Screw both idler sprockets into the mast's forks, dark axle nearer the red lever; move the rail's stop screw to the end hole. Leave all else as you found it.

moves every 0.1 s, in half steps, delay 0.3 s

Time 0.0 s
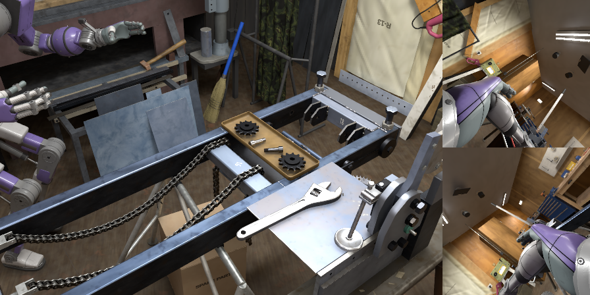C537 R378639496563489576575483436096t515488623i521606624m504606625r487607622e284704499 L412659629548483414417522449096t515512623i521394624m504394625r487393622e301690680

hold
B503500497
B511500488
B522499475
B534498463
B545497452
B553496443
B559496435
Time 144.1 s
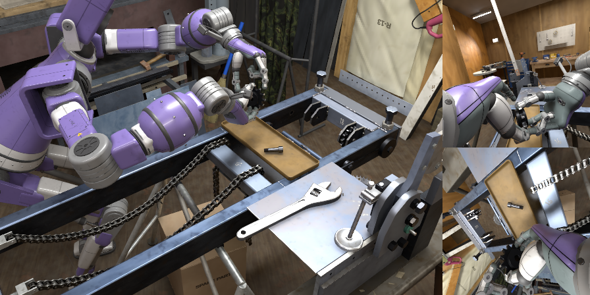C537 R519657511545500589509599495050t515514624i524580625m506580625r490543555e430650437 L518651515505582443416534542045t515495624i515412625m506456574r490460566e456656606

L500500500
hold
hold
Lt500498500i501503500
Lt500496500i501505500
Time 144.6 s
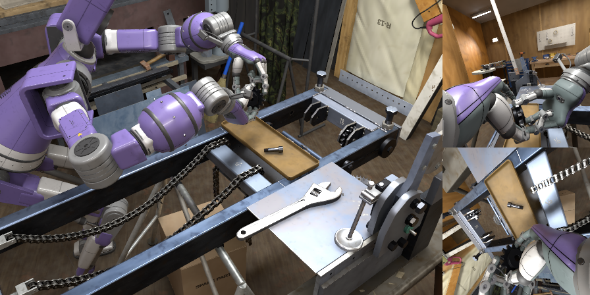C537 R519657511545500589509599495050t515514624i524580625m506580625r490543555e430650437 L518653513505582443416534542045t515495624i515412625m506456574r490460566e456656605

Lt500496500i500505500
Lt500496500i500505500
Lt500496500i500505500
Li500505500
Lt500496500i499500500
Li500504500
Lt500489499i501512499m500500497r500500498
Lt500482498i502520497r500500497
Lt501481498i502522497m500500497r500500497
Li502521497m500500497r500500497
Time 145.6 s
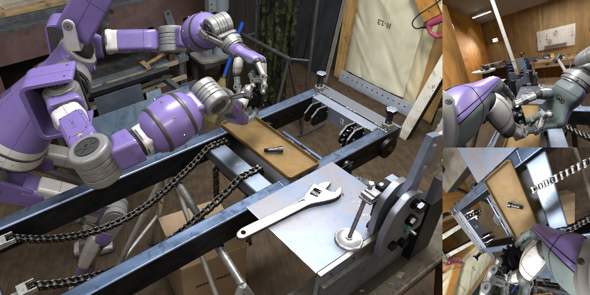C537 R519657511545500589509599495050t515514624i524580625m506580625r490543555e430650437 L518653513505582443416534542036t516489624i515418625m506456574r490460566e456656605

Lm500500497r500500497
Lm500500497r500500497
Lm500500497r500500497
hold
Lm500500497r500499497
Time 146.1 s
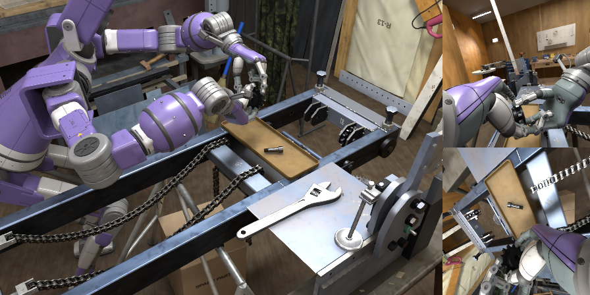C537 R519657511545500589509599495050t516514625i524580625m506580625r490543555e430650437 L518653513505582443416534542035t516487625i516419626m506456569r490459561e456656605

hold
Lm500500497
Lm500499498r500499499
hold
Rt503535491i498481497m500482496
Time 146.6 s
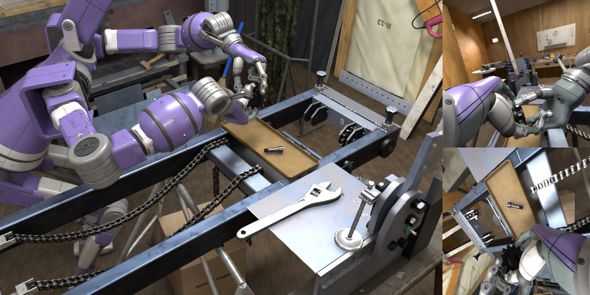C537 R519657511545500589509599495050t516514625i524580625m506580625r490543555e430650437 L518653513505582443416534542035t516487625i516419626m506456564r490458557e456656605

Rt501512498i499493499m500494499
Rt500499500i500501500m500501500
Ri500501500
R500500500t500498500i500501500m500501500
Rt500498500
Rt500494500i500503500m500504500r500499502
Rt499489499i500509500m500509499r500499505
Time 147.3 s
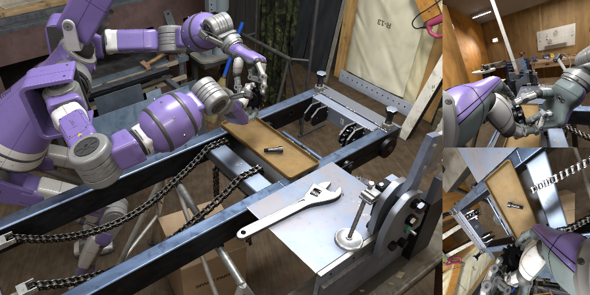C537 R519657511545500589509599495056t516512624i524584625m506583625r490543555e430650437 L518653513505582443416534542035t515487625i516419626m506455563r490458556e456656605

Rt499493500i500509500m500510499r500498508
Rt500498500m500508499r500498506
Ri500499500m500503500r500499505
Rt500502500i500496500m500497500r500500503
Ri500495500m500494501
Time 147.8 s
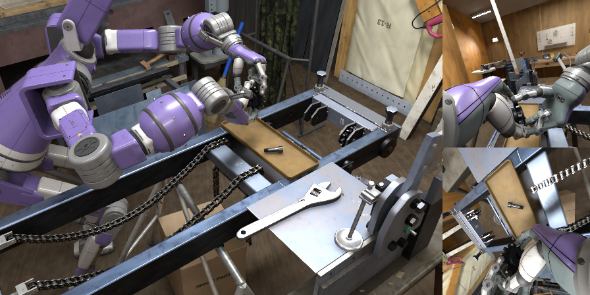C537 R519657511545500589509599495075t515503624i524593625m506593625r490541562e430650437 L518653513505582443416534542035t515488625i516420625m506455563r490458556e456656605

Rm500494500
Ri500498500m500496500
R496500492m500497500
R490500484
R486498472
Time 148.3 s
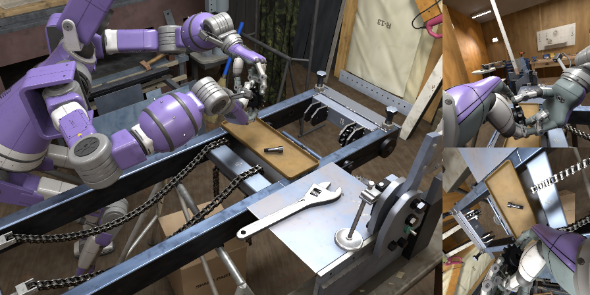C537 R519657511545500589509599495069t515505624i524589625m506590625r490541566e430650437 L518653513505582443416534542035t515488625i516421625m506455563r490458556e456656605

R483498467499498497500
R486500464494494494500m500501500
R492500468488490492500
R498500474482484490500 L503494509
R506500483477476486500 L508488520
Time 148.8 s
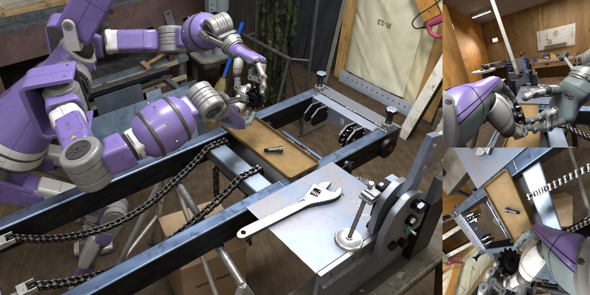C537 R516657505544500590511599494067t515505624i524588625m506587625r490541566e426651435 L518653513505582443416534542035t515488625i516421625m506455563r490458556e456656605

R512500489472472482500 L517482533500498500500
R514500490470470482500e529486514 L522480541500494500500
R513500492468470481500e530482516 L524480550501488498500
R515500492468470481500 L524484554501482498500
R515500494470472482500 L526494555500474500500
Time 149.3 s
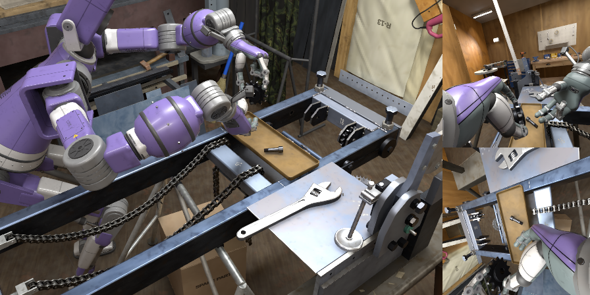C537 R516658499527515595526594478068t515505624i524588625m506588625r490541566e428650436 L521651518505582443415534541035t515488625i516421625m506455563r490458556e456655607

R515498492470470482500 L528498555500468500500
R513498492468470481500 L528502555500466500500
R515500494468470481500 L528502557501464498500
R514500496470470482500 L526504555501464498500
R512500495470470482500 L528504555500464500500e496494520
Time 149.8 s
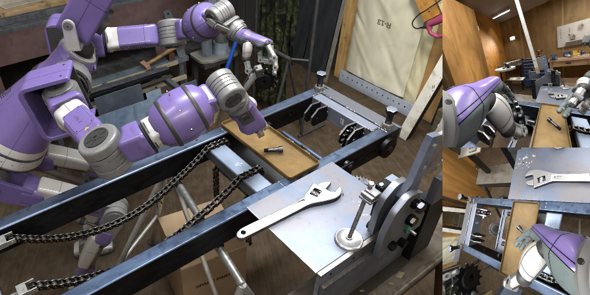C537 R519658497504539592549579464068t515505624i524588625m506588625r490541566e436647440 L528649533518582446409534522035t515488625i516421625m506455563r490458556e455654614

R512500495470470482500 L527504553500464500500e494492517
R512500495469470479500 L527502553500464500500
R512500495469470479500 L527502553500464500500
R512500495468470481500 L528504555500462500500
R512500495470470482500 L528502555500464500500t503480497i501518497r500499500
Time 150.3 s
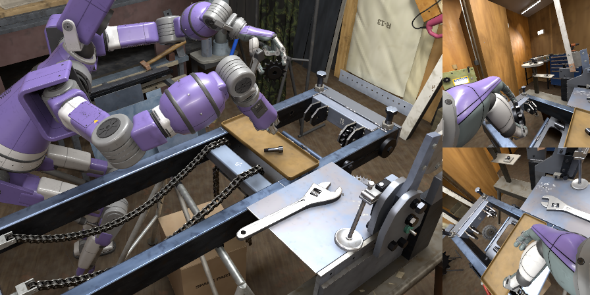C537 R522659495489564576572558462068t515505624i524588625m506588625r490541566e442644445 L536650547535582455407535491035t515488625i516421625m506455563r490458556e454653620

R510500495470470482500 L529502554500464500500
R509500497468470481500e504490508 L528504551500466500500
R509502497468470481500e501490504 L524504543500470500500
R509502497470470482500e503492505 L518502535502476501500
R509502497470470482500e501496503 L512500523502482501500
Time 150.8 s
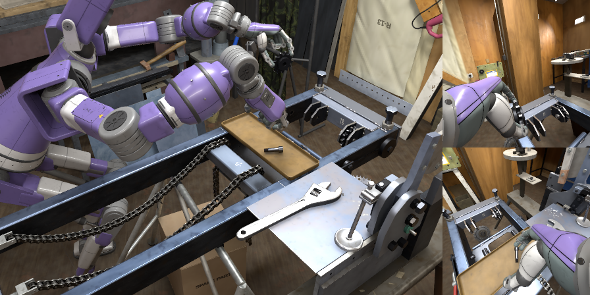C537 R525660492484585551590534471068t515505624i524588625m506588625r490541566e446642449 L545652563548582469415534460035t515488625i515421625m506455563r490457556e454652620

R509502497468470481500e498500499 L506498513
R509500499469470479500e498496499
R507504498472472482500
R506504496475474486500
R505500497479480487500 Lt501480497
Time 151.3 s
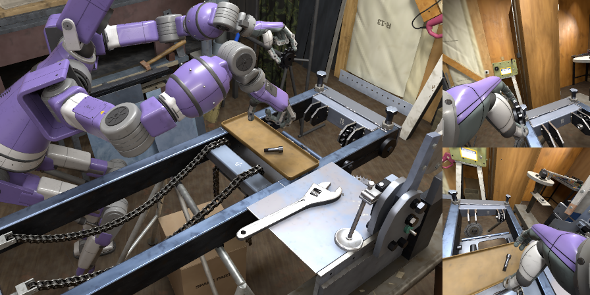C537 R528661490490597520599512492068t515505624i524588625m506588625r490541566e446640450 L549652570552582477422534447035t516488625i515421625m506455563r490457556e454650617

R503502499486486491500
R501502498493492496500
hold
hold
hold
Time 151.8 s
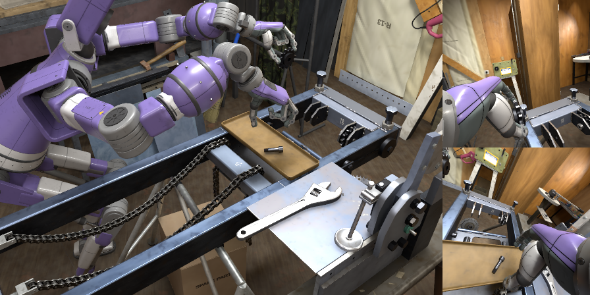C537 R529662489500600501600500509068t515505624i524588625m506588625r490541566e446640449 L548652570552583477422534447035t515488625i515421625m506455563r490457556e454651617

Ri500501500m500499500
Rt500496501i498505501m499488498
Rt500490500i495512500m499467481
Rt500485499i493514499m500461463
Rt500487498i494511498m501471459
Rm501488473
hold
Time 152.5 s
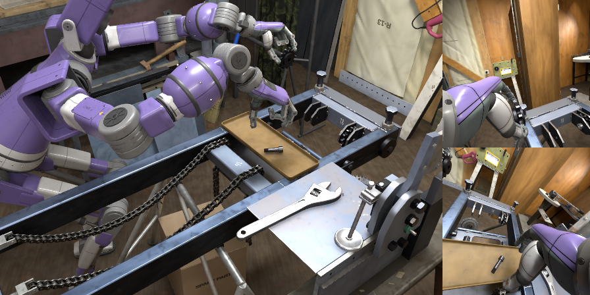C537 R529662489500600500600500510067t515501625i521594626m505572620r490541566e445640449 L549653570552583477422534447035t515488625i515421625m506455563r490457556e454651617

Rm500499494
Rm500500495
R500500500500498500500t500510501i499495501
R502502501500492500500t500516501i499489501 Lt500480497
R504506501499484497500t500515501i500489501
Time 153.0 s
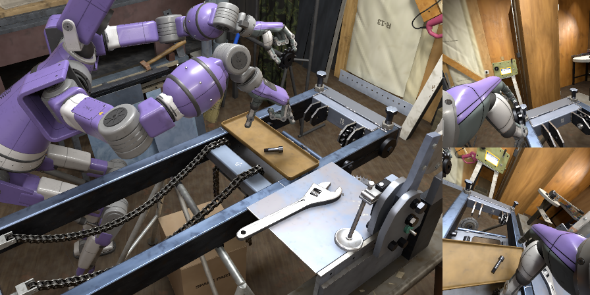C537 R529662489500600500600500510071t515488623i516605624m506543578r490541566e445640449 L549653570552583477422534447035t515488625i515421625m506455563r490457556e454651617

R505508504499476497500t500513500i500488500
R506510502499470497500t500513500i500487500
R506512502497466497500t500514500i500487500
R506512502497464497500t500513500i500487500
R508512502497464497500t500510500i500488500
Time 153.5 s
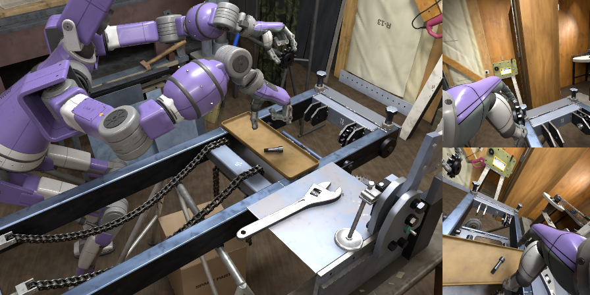C537 R530663489501600500598499521048t515505624i515592625m506544574r490541566e445641449 L549653570552583477422534447035t513488624i515421625m506455563r490457556e454651617

R507512504497464497500t500504500 Lt503480497
R505512504497464497500t501508498i501490498m500500499r500500499
R506512502499464497500t500499500i500499500m501500500r500500501
R508512502499464497500t500500501i500499500m500500501e510500509
R507512504497464497500t501513497i502486497m500500499r500500499 Le499496502
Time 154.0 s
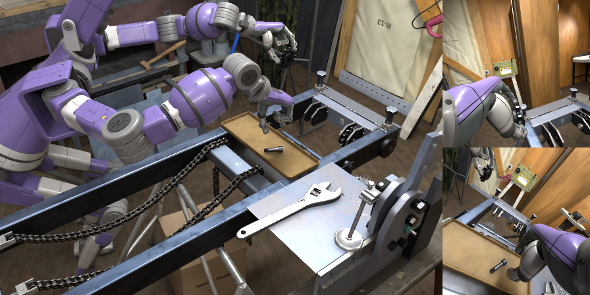C537 R532667490504600497586498551021t515522624i515573625m506543574r490541566e447644450 L549653570552583477422534447035t513488624i515421625m506455563r490457556e454651617

R506510502497464497500t500501500i500500501m499500500r500499500
R506510502497464497500t500508498i500495499r500500499
R506514502497464497500t499494502i498506502m500500501r500500501
R507512504497464497500
R506512502497464497500t500495501
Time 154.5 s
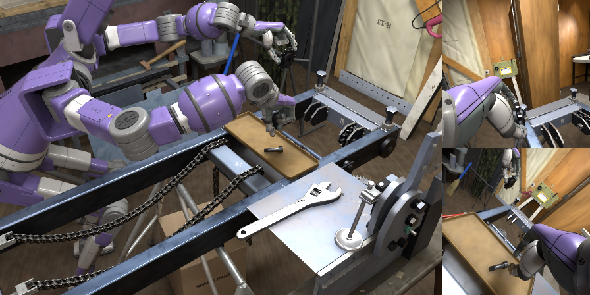C537 R534670491508600497564497577006t516531623i517562624m506543573r490540565e450644453 L549652570552582477422534447035t514488624i515421625m506455563r490457556e454650617

R506512502497464497500
R508512502496464499500
R508512502496464499500
R506510502497468497500
R504508501497474497500
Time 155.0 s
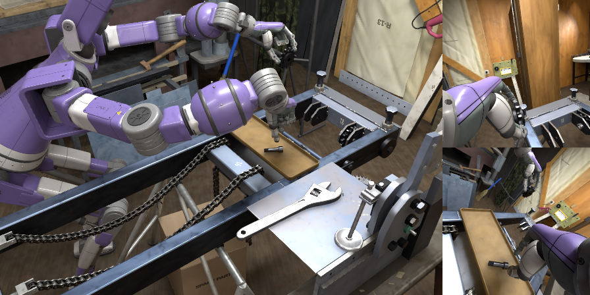C537 R536673491511599498536498593015t515526624i515568626m506543574r490540566e456646460 L548653570552583477422534447035t514488624i515421625m506455563r490457556e454650617

R504506501499480497500
R502504501498486499500
R500502500
hold
L498498499t504480497
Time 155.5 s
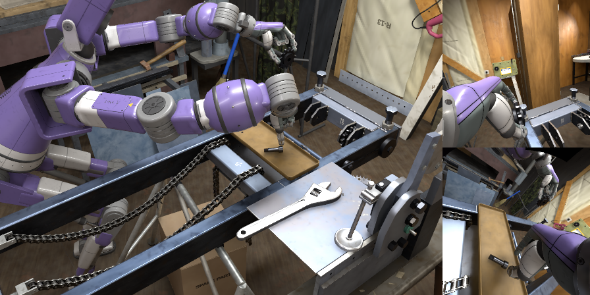C537 R538676492514599499509499600015t515526624i515568626m506543574r490540566e462645470 L549653570552583477422534447035t514488624i515421625m506455563r490457556e454650617

hold
hold
hold
R500504500
R500512500500498500500
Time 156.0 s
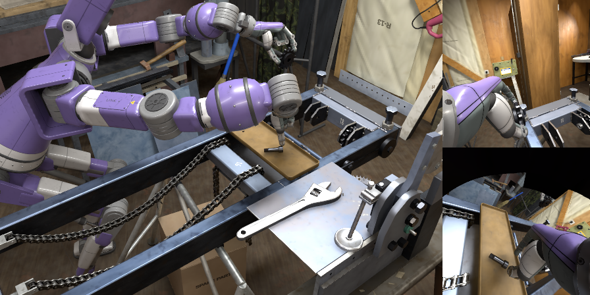C537 R538676492514599499507500600015t515526624i515568626m506543574r490540566e463644472 L548653570552583477422534447035t515488624i515421625m506455563r490457556e454651617

R500520500500496500500
R500524500501494498500 Lt501480497
R500526500
R501526498500496500500
R501522498
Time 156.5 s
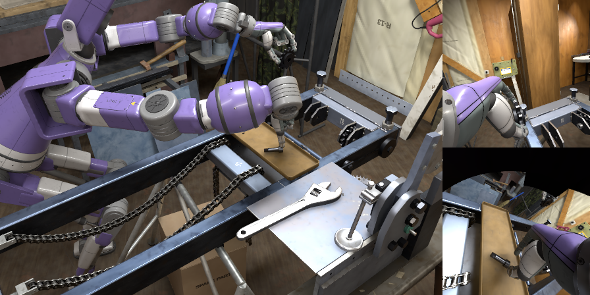C537 R538678492514599499505500600015t515526624i515568626m506543574r490540566e463645472 L548653570552583477422534447035t516489624i515421625m506455563r490457556e454651617

R500518500
R498512499
R498508499
R500506500
hold
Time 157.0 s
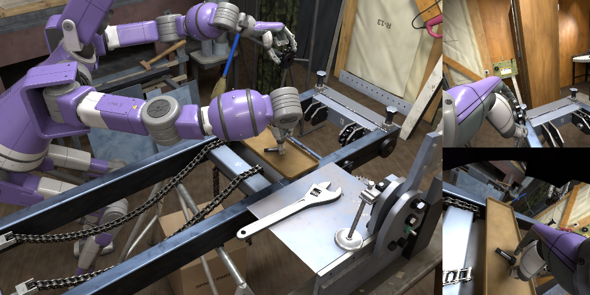C537 R538684492514599500502500600015t515526624i515568626m506543574r490540566e464649472 L548653570552583477422534447035t515489624i515421625m506455563r490457556e454651617

hold
hold
Rt500505500i501494500
hold
Rt500505500i501493499
Rt500504500i500493499
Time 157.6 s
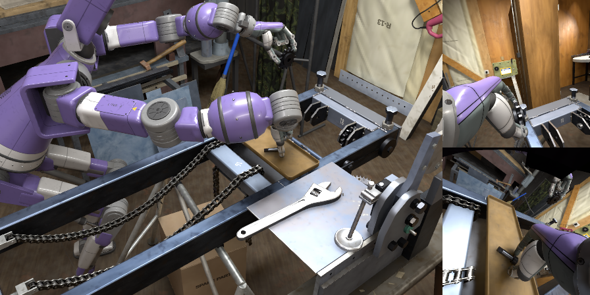C537 R538686492514599500502500600015t515526624i515567626m506543574r490540566e463650471 L548653570552583477422534447035t515489624i515421625m506455563r490457556e454651617

Rt500504500i500494500
Rt500503499i500497499
Rt501509497i502491497m500500497r500500498
Rt502515495i503485494r500500497
Rt501516495i502484494m500500497
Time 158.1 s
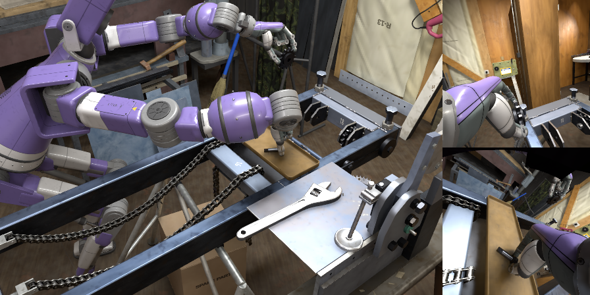C537 R538686492514599500502500600006t515531625i515560626m506543574r490540566e463650471 L548653570552583477422534447035t515489624i515421625m506455563r490457556e454651617

Rt501516495i502483494m500500497r500500497
Rm500500497r500500497
Rm500500497
Rt502517495m500500497r500500497
hold
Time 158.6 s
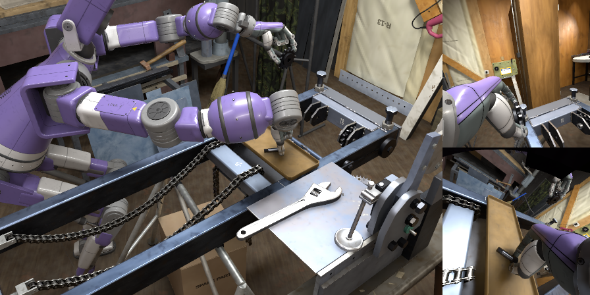C537 R538686492514599500502500600004t515532624i516559625m506544570r490540562e463650471 L548653570552583477422534447035t515489624i515421625m506455563r490457556e454651617

Rm500500497r500501497
hold
Rm500500497r500501498
Lt500480497
hold
Rm500501499r500498501
hold
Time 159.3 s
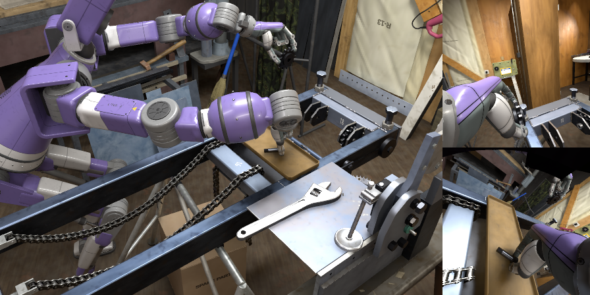C537 R538686492514599500502500600004t515532624i516559625m506544565r490541557e463650471 L548653570552583477422534447035t515489624i515421625m506455563r490457556e454651617

hold
Rr500498501 Lt503480497
hold
hold
hold
hold
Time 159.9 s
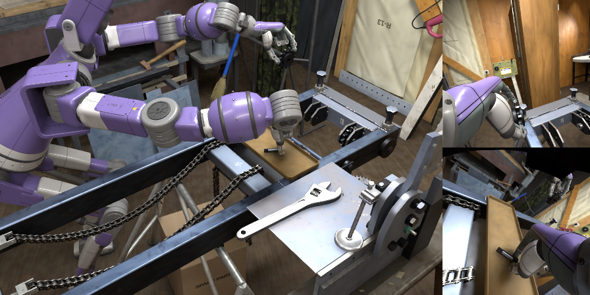C537 R538686492514599500502500600005t515532624i516559625m506545563r490539558e463650471 L548653570552583477422534447035t513488624i515421625m506455563r490457556e454651617

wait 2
R498490499 L501500498495500496500
R500480500 L500504494492500493500
R501470503503502499500 L502508488t504480497
R504464506504506499500 L505508485
R509464511509512499500 L507512479
R515470520512520495500 L506514475
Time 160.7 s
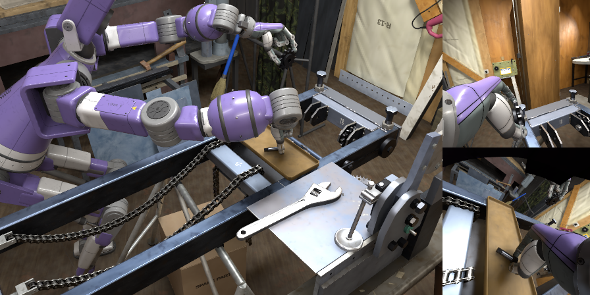C537 R538684492514599500502500600005t515532624i516559626m506545563r490538559e463649472 L549653569554581475423534446035t513488624i515421625m506455563r490457556e454652618

R521478526517528493500 L509516471
R526484530521532494500e483510467 L511516468
R527488532523534493500e483514467 L511518466e504500468
R529488533523536493500e481518469 L509518465
R527488532523538493500 L509516465
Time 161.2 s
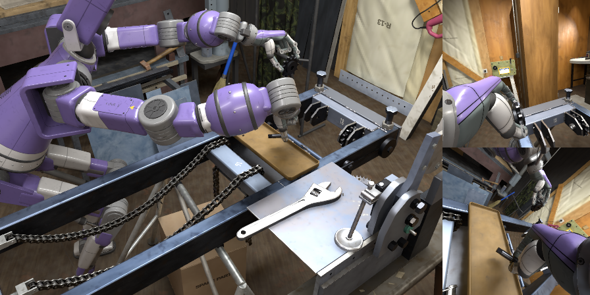C537 R541676496518598506517491598005t515532624i516559626m506545563r490538559e462648469 L551657563554580474423534446035t515489624i515421625m506455563r490457556e455654613

R527492534523538493500 L509522465e502496467
R530490537524538491500 L511520466e499488470
R529490535524536491500 L511516468e500482468
R529492535523536493500 L509516471e499484470
R529496535521534492500 L506514475e501486471
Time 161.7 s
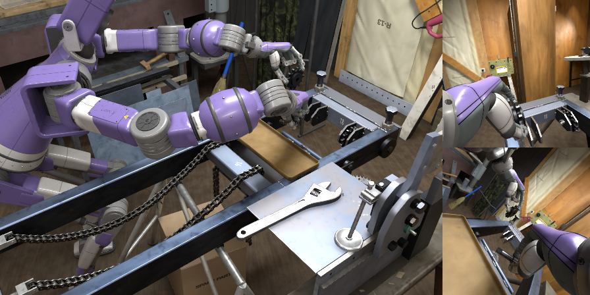C537 R550673505527594519546470583005t515532624i516559626m506545563r490538559e458652462 L554663554554580474423534446035t515489624i515421625m506455563r490457556e456654604

R531506540519530494500 L505512478e500488475
R534518538516524495500 L506508483e499490477
R538534540509516497500 L505506485t501480497e498492480
R539546536505510497500 L503504490e501494484
R532542530 L500500494e498496493
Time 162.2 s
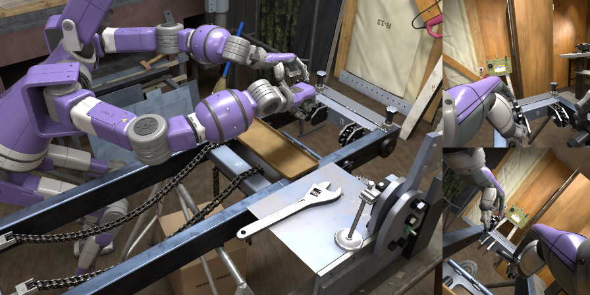C537 R558672515541588526567452557005t515532624i516559626m506545563r490538559e457653460 L556668547554580474423535446035t515489624i515421625m506455563r490457556e456650596

R523532520 Le501498496
R511516510
R503504503 L499498502
hold
hold
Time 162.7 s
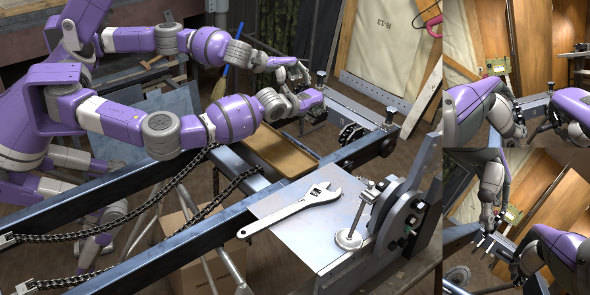C537 R567681524544586527570448549005t515532624i516559626m506545563r490538559e462657469 L557669544554580474423535446035t514489624i515421625m506455563r490457556e455649593

hold
R498498499 L500496500
R498496499e501506496 Le503502503
Re504512495 L498494499e506508506
Re504516493 Le508514507
R500494500e505516491 Le508516507
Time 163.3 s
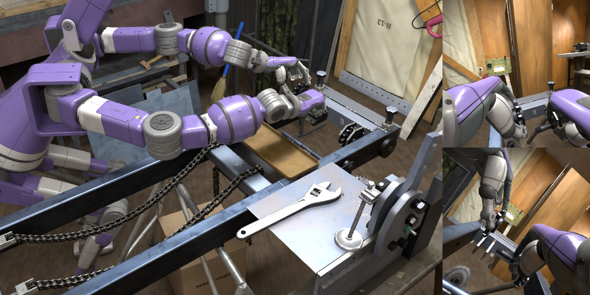C537 R568682524544586527570448549005t515532624i516559626m506545563r490538559e462658469 L557669544554580474423534446035t514489624i515421625m506455563r490457556e455649593

Re505520491 Le509518505
Re507524492 Le511522506
Re507524492 Le509520505
Re506526494 L498498499e510522503
R500498500e506524496 Le508520502
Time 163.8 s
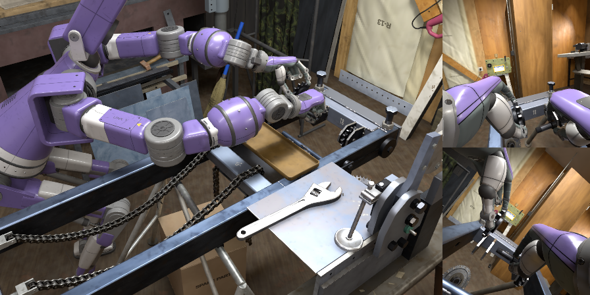C537 R568682524544586527570448549005t515532624i516559626m506545563r490538559e464662468 L557669544554580474423534446035t514489624i515421625m506455563r490457556e457653594

Re506522496 Le506518500
R500502500e505520497 L500498500e506514500
Re505514497 L500500500e503512499
hold
hold
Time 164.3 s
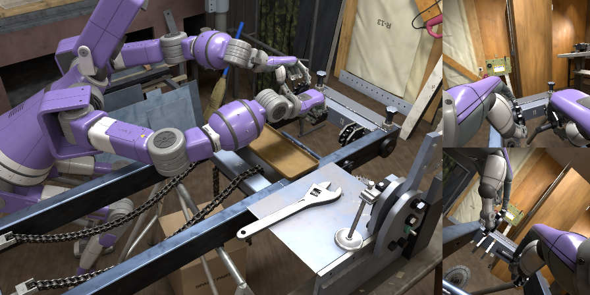C537 R568682524544585527570448549005t515532624i516559626m506545563r490538559e466669466 L557669544554580474423535446035t514489624i515421625m506455563r490457556e460659595

hold
hold
hold
hold
hold
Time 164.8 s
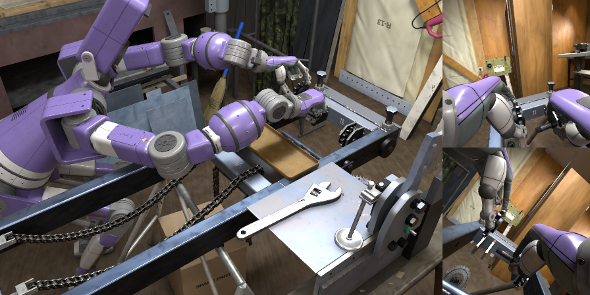C537 R568682524544585527570448549005t515532624i516559626m506545563r490538559e466670466 L557668544554580474423535446035t514489624i515421625m506455563r490457556e460660595

Re500488500
Re496472499
R498498499e494462498 Lt503480497
Re490462497
Re496466501
Re494466504 Le500498500
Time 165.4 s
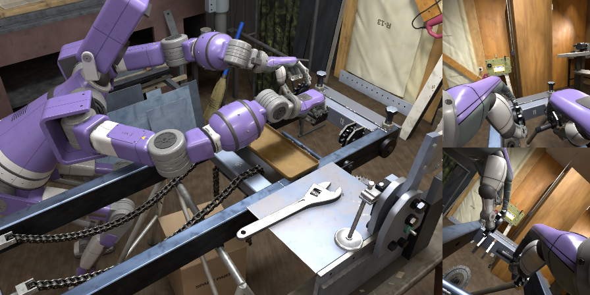C537 R568682524544586527570448549005t515532624i516559626m506545563r490538559e466668466 L557669544554580474423534446035t514489624i515421625m506455563r490457556e460660595

Re496466507
Re497466510
Re497470510
hold
hold
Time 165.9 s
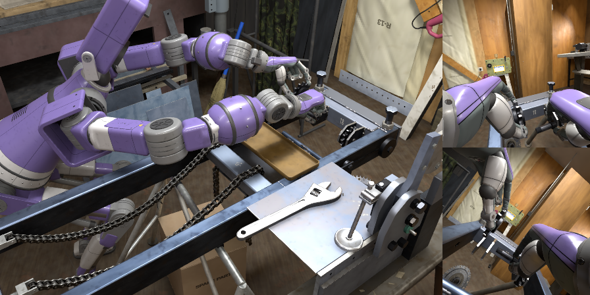C537 R568682524544585527570448549005t515532624i516559626m506545563r490538559e464658466 L557669544554580474423535446035t514489624i515421625m506455563r490457556e460660595

hold
R500500500
hold
R502502501 L499500502
R505506504 L505506504
R511512510 L511512504e499500497
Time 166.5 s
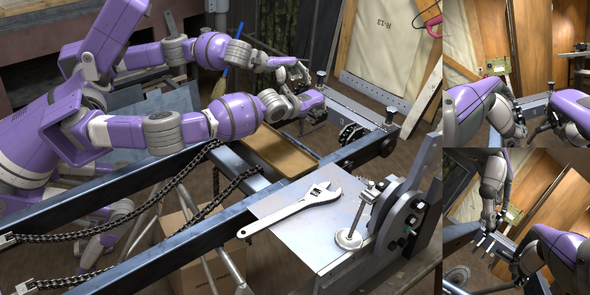C537 R568682524544585527570448549005t515532624i516559626m506545563r490538559e463654467 L557669544554580474423535446035t514489624i515421625m506455563r490457556e460660595

R518518516 L517518506e501500492
R525522519 L521522507498498499500e499506491
R529526520 L522528509
R531530523 L522528509500500500500
R529528522 L518526508
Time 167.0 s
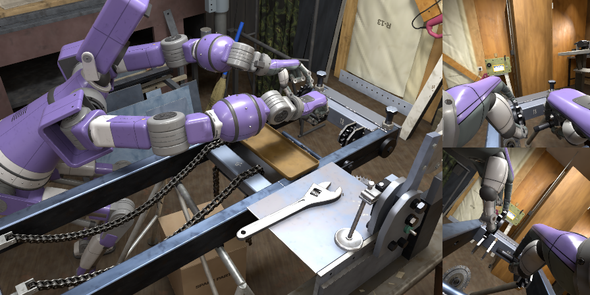C537 R571685526544586527570448549005t515532624i516559626m506545563r490538559e465656470 L560672545554580474423534446035t515489624i515421625m506455563r490457556e460661594

R527526521 L515522507
R523524520 L513518506
R520522517 L509514505
R516520516 L505510504
R513516513 L501506503
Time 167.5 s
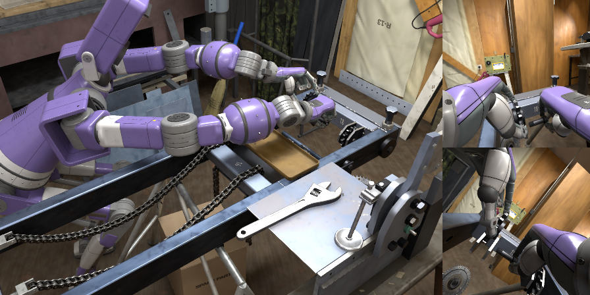C537 R578692532544586527570448549005t515532624i516559626m506545563r490538559e472664479 L565679547554580474423534446035t515489624i515421625m506455563r490457556e461665591

R510512509
R504506506
hold
hold
hold
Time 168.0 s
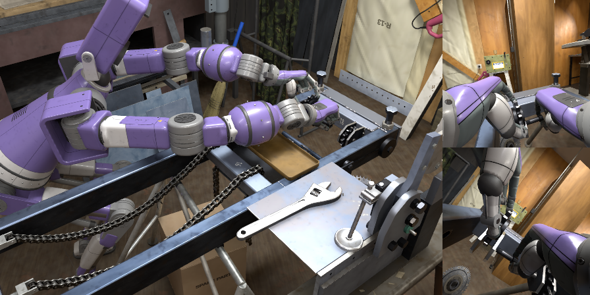C537 R582697536544586527570448549005t515532624i516559626m506545563r490538559e475669486 L567682548554580474423534446035t515489624i515421625m506455563r490457556e461666591

hold
R500500500502500501500 L502498501
R502500501 L504502501501500498500
R502502501501500503500 L504506499
L504506501501498498500
L503506503501498498500
L503508503
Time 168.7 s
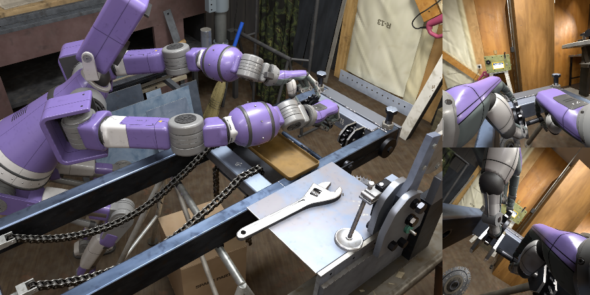C537 R582697536544585528570448549005t515532624i516559626m506545563r490538559e475670487 L567682548554580474424535446035t515489624i515421625m506455563r490457556e461666590

L503510503
L502508501
L501506503
L503506503
L503508503
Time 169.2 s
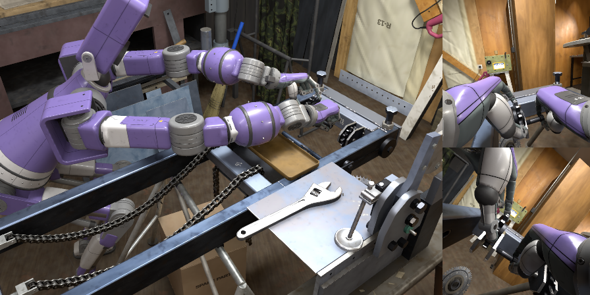C537 R582698536543586528571449549005t515532624i516559626m506545563r490538559e475670488 L568685549555579475424536445035t515489624i515421625m506455563r490457556e461668590

L502508501
L503508503
L503508503
L503508503
L501508503
